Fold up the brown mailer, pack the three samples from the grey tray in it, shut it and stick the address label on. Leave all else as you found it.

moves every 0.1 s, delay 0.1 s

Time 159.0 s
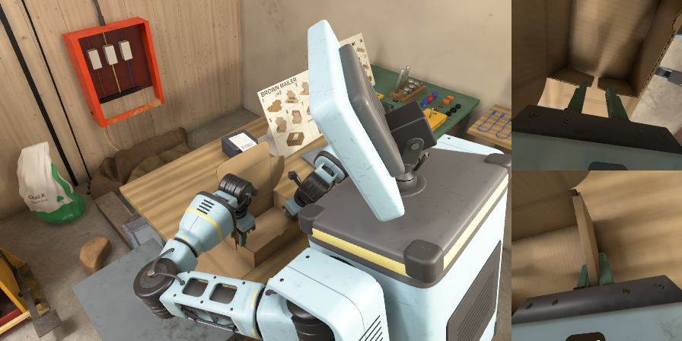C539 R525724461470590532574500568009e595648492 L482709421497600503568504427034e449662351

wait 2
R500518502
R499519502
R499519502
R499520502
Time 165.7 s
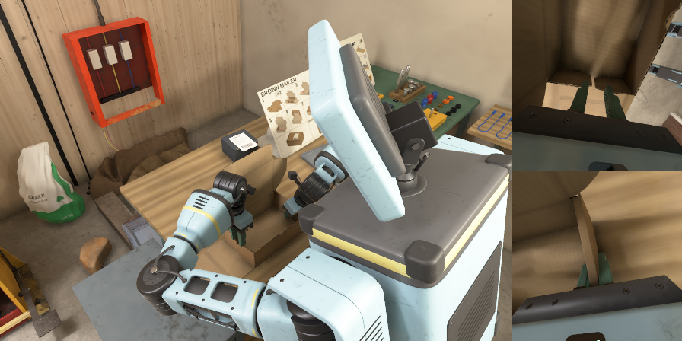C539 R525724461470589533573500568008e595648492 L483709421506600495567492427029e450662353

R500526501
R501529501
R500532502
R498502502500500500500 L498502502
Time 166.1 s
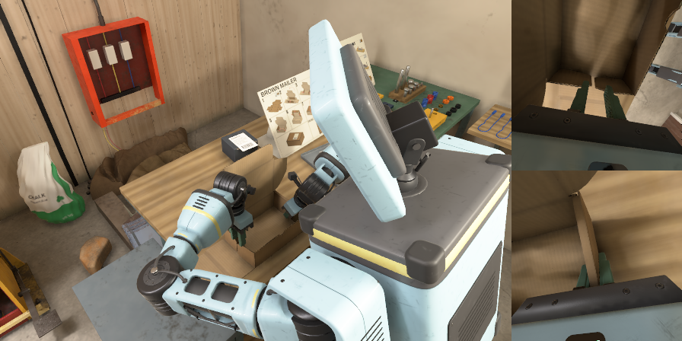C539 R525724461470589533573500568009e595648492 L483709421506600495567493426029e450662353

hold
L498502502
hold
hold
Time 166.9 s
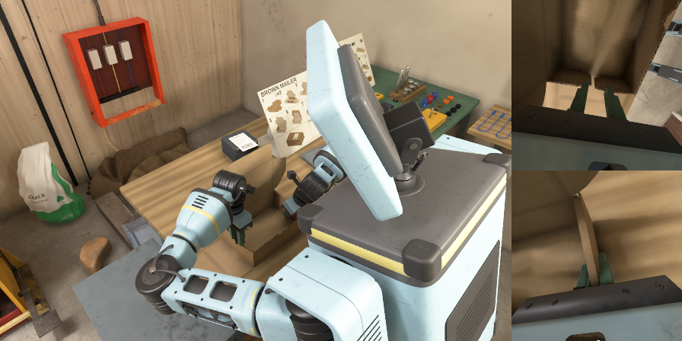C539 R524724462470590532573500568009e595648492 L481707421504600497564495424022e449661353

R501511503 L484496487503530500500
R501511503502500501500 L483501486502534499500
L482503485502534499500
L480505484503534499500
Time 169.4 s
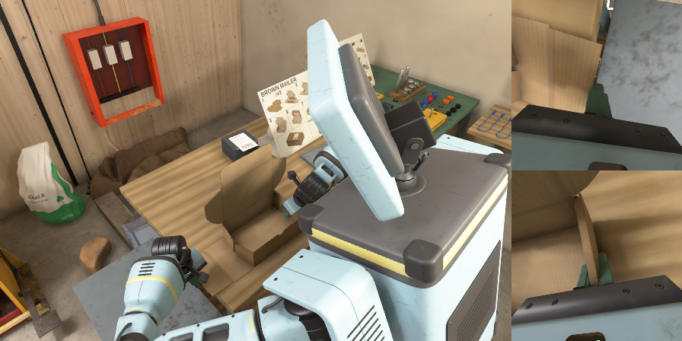C539 R524724462469589533573500568009e595648492 L452728395517597517429524434000e445661311

L504487504503500500500
R501511502 L505487505503500499500
L506486506504500498500
L507486507505500498500
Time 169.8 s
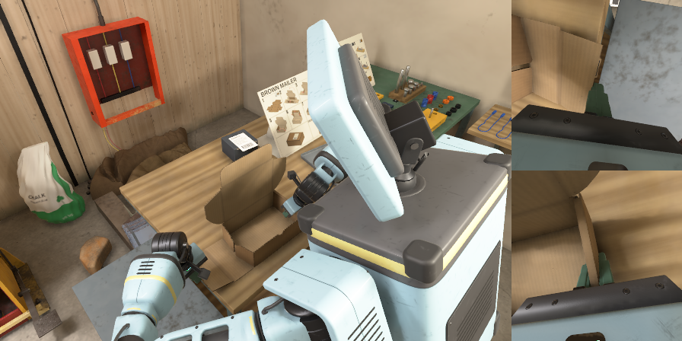C539 R524724462469589533573500568009e595648492 L453722396516597521429526434000e445659309

L509488508506499496500
L511491511507499494500
L514493513508500492500
L515496514508501491500
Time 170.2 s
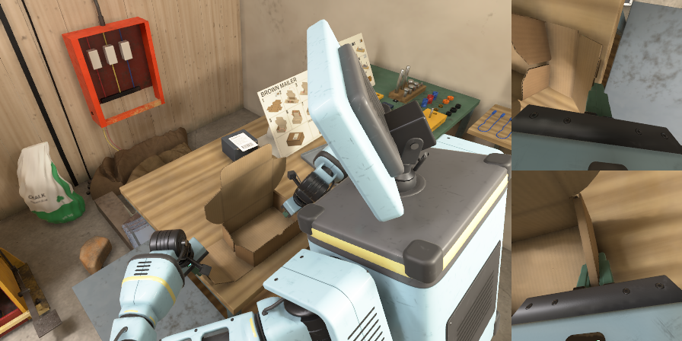C539 R524724462469589533573500568009e595648492 L456716399521593529432535436000e445658306

L514499513508501491500
L512502512507500491500
L510506510506500493500
L509510509504500497500
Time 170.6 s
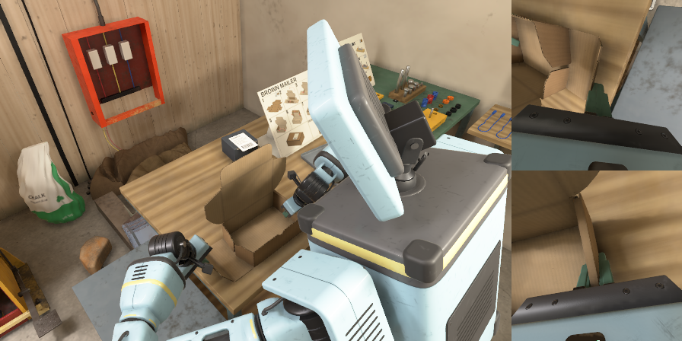C539 R524724462469589533573500568009e595648492 L461715403532586539437550441000e446661306

L508516508501499501500
L507518507496499506500
L505515505493500509500
L505510505494500506500
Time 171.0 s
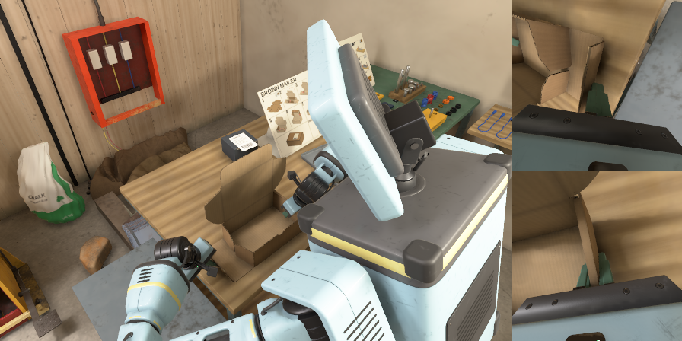C539 R524724462469589533573500568009e595648492 L463720406530586540436550441000e446663308

L503503504
L502496503500500501500
L502491503501499502500
L503487504501499503500
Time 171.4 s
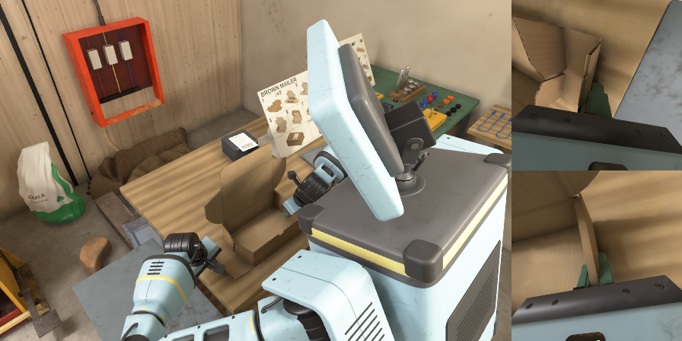C539 R524724462469589533573500568009e595648492 L465722407525590536434543439000e446664311

L505484506501499503500e497492503
L508481509501498503500
L511480511502498503500
L514480514502499504500
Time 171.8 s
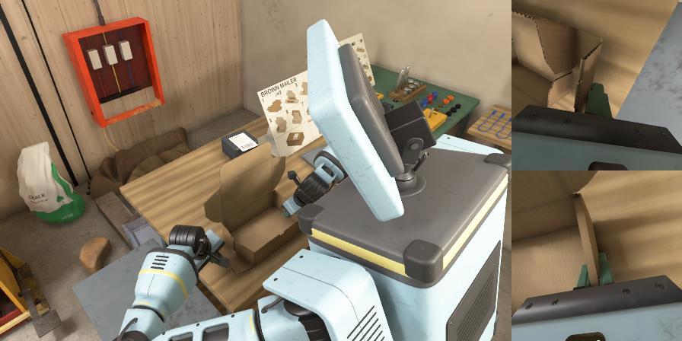C539 R524724462469589533573500568009e595648492 L467715409520590538433541438000e445661312

L514482514502499504500
L509489510501499502500
hold
hold
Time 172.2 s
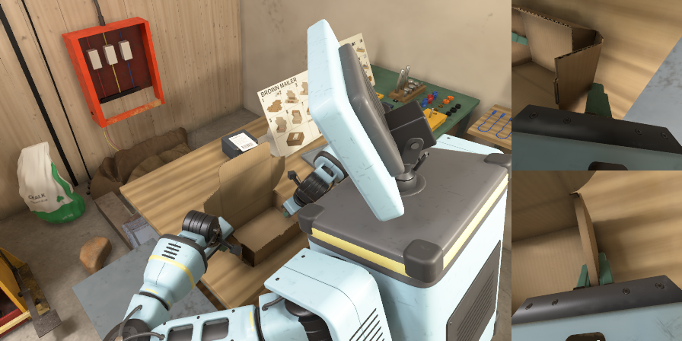C539 R524724462469589533573500568009e595648492 L472708413515590540432539438000e444660317

L500500501
L501499502501500500540
L504495505503499501500
L508492509505497502500
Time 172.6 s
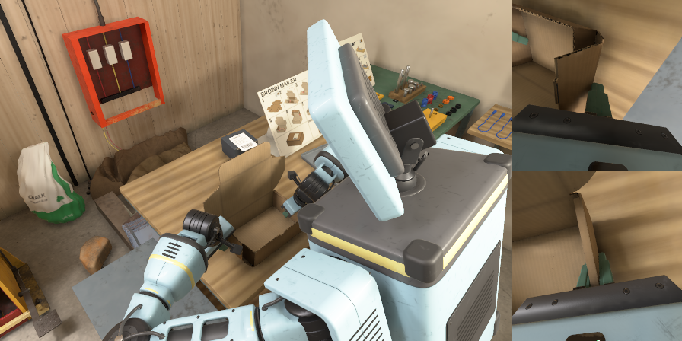C539 R524724462469589533573500568009e596648492 L472707414515590541432539438000e444660317

L513492513505497502500
L515496515504498502500
L514501515504498503500
L514506514503498504500
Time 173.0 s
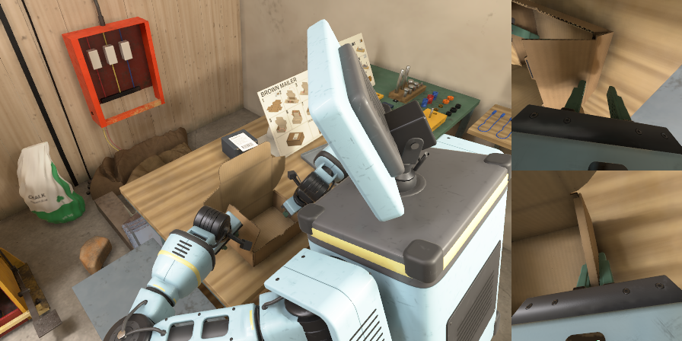C539 R524724462469589533573500568009e595648492 L477704418510587548433541438040e444662321

L513510514502498505500
L512513513502498506500
L507511508
L502505503
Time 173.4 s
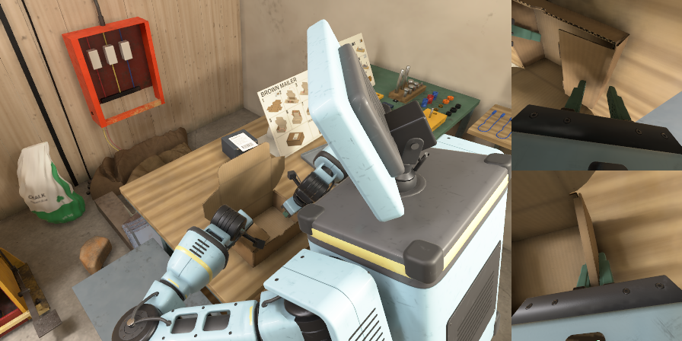C539 R524724462469589533573500568009e595648492 L482707424502586552432539438040e446666328

hold
hold
hold
L498510502496499507500
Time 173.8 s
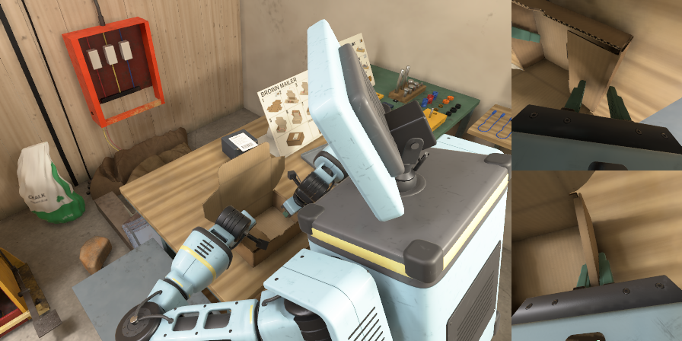C539 R524724462469589533573500568009e595648492 L483708424501585552432539438040e446667329

L497516503492499513500
L497517504491499515500
L497516503492499515500
L497518502491499515500
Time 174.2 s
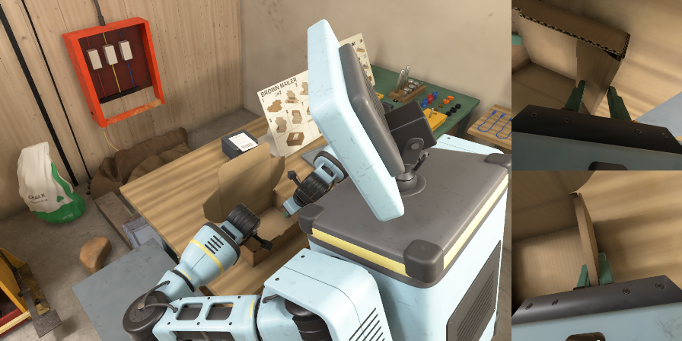C539 R524724462469589533573500568009e595648492 L483713425487589545428523434040e448668337

L497517501491499513500
L498511501494500508500
hold
hold
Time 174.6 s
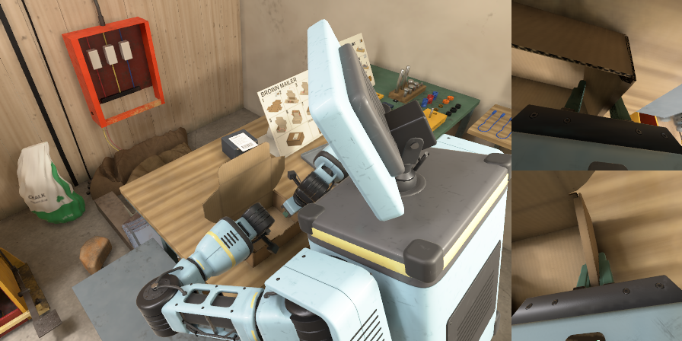C539 R524724462469589533573500568009e595648492 L482718426472589535426503433040e450669346

L498502500
hold
hold
L497500499499499501460
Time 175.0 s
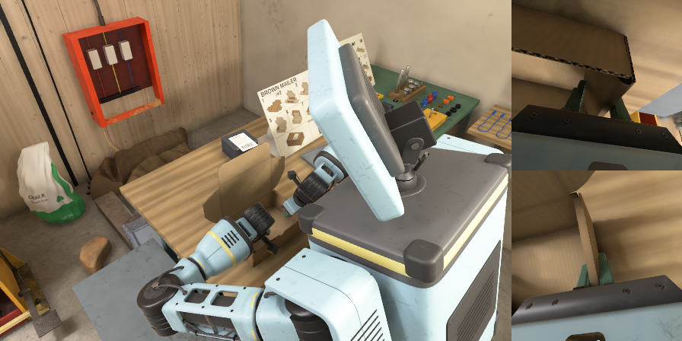C539 R524724462469589533573500568009e595648492 L482718426471589535426503433040e450669346

L495498497
L494496496499500501500
L494496496
hold
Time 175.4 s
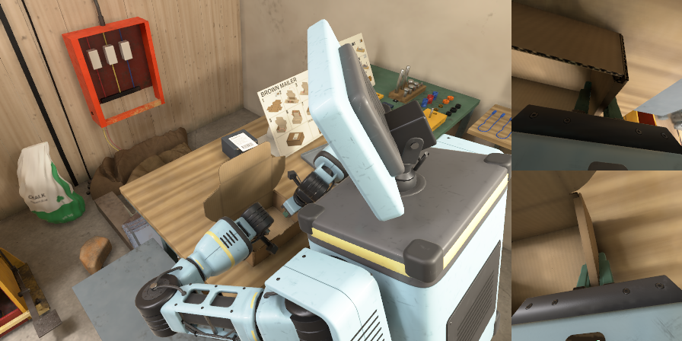C539 R524724462469589533573500568009e595648492 L481717425471589534427502432018e450668345

hold
hold
hold
L500506501501501500508
